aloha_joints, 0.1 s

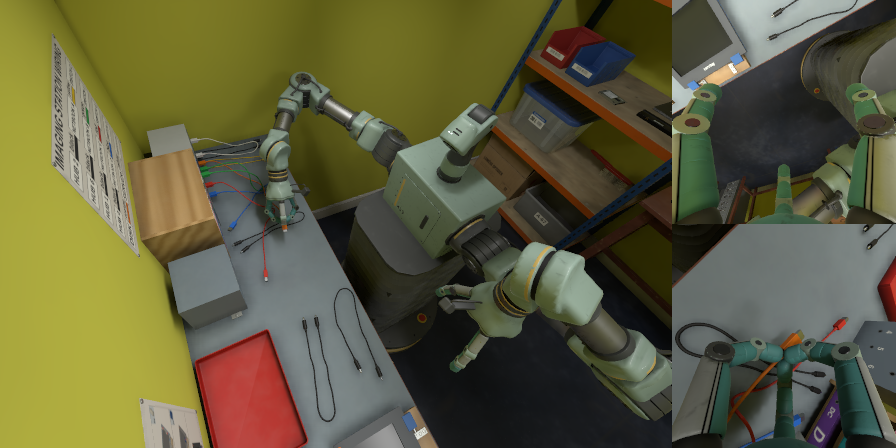R joints 113 68 -116 123 -88 59 -161, 429 -222 859, 17 52 -84, 95 14 27, 4, tips 0 -10 132, 7 4 131, -8 6 132. L joints 154 63 -103 115 -114 160 -101, 271 335 1125, 0 0 -100, 0 -100 0, 142, tips 0 82 147, 71 -41 147, -71 -41 147. Torso joints 222. Base. Camera 629 329 1714, -34 -45 -82, -86 49 9
[2.694, 1.102, -1.799, 1.998, -1.982, 2.793, -1.759, 1.00, 0.000, 0.082, 0.147, 0.071, -0.041, 0.147, -0.071, -0.041, 0.147, 1.964, 1.186, -2.021, 2.141, -1.532, 1.033, -2.818, 0.02, 0.000, -0.010, 0.132, 0.007, 0.004, 0.131, -0.008, 0.006, 0.132, 0.222, 0.000, 0.000, 0.000]

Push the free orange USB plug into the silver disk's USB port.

[2.694, 1.101, -1.799, 1.999, -1.981, 2.793, -1.759, 1.00, 0.000, 0.082, 0.147, 0.071, -0.041, 0.147, -0.071, -0.041, 0.147, 2.089, 1.369, -1.999, 2.201, -1.576, 1.198, -2.795, 0.01, 0.000, -0.010, 0.132, 0.007, 0.004, 0.131, -0.007, 0.005, 0.131, 0.222, 0.000, 0.000, 0.001]
